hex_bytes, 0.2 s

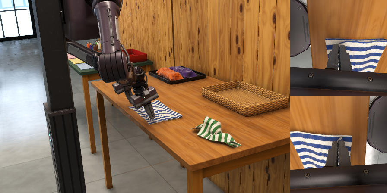R -5 552 1451, 29 95 13, -87 32 -37, 2. L -102 553 1676, 29 95 12, 87 -32 37, 2. Base. Camera 588, -2 30 95, 100 6 0

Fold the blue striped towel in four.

80883C80298A8037FDF938047C47FB67B7FC804F93800800800
